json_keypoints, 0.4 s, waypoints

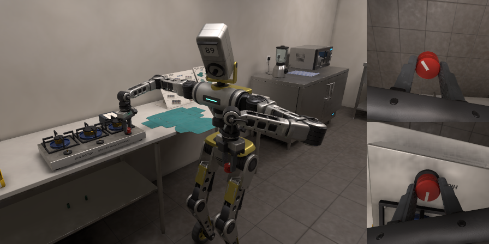R 345 -474 91, 1 0 -100, 91 40 0, 35. L 330 302 171, 0 0 -100, 16 99 0, 35. Base. Camera 1011 831 702, -60 -70 -37, -75 66 -3
{"right": {"points": [344.2, -473.5, 210.7, 319.9, -484.6, 90.6, 369.9, -462.6, 90.8]}, "left": {"points": [329.4, 301.5, 290.7, 334.3, 328.7, 170.7, 325.3, 274.4, 170.7]}, "base": [0.0, 0.0, 0.000]}

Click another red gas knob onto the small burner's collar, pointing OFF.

{"right": {"points": [344.6, -474.8, 205.9, 335.3, -478.5, 85.9, 353.6, -470.4, 85.9]}, "left": {"points": [330.5, 300.3, 290.7, 334.4, 322.8, 170.8, 327.1, 278.3, 170.7]}, "base": [-0.2, 0.0, 0.000]}
